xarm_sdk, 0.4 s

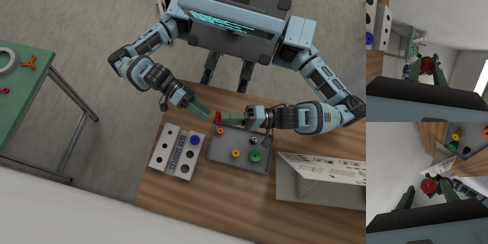R 558 7 1032, 27 94 -22, -65 0 -76, 64. L 558 69 1032, 34 -94 -1, 1 -1 100, 30. Base. Camera 887 71 1792, -34 -16 -93, -34 94 -3
right.set_servo_cartesian([558.3, 6.9, 1032.5, -106.4, 37.3, -26.0])
right.set_gripper_position(497)
left.set_servo_cartesian([557.6, 68.8, 1031.8, 90.6, 0.1, 20.0])
left.set_gripper_position(230)
base.move(0.0, 0.0, 0.0)

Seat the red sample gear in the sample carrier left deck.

right.set_servo_cartesian([558.0, 37.4, 1031.4, -106.4, 37.2, -26.1])
left.set_servo_cartesian([557.8, 69.5, 1032.0, 90.7, 0.0, 20.0])
left.set_gripper_position(0)
base.move(0.0, 0.2, 0.0)
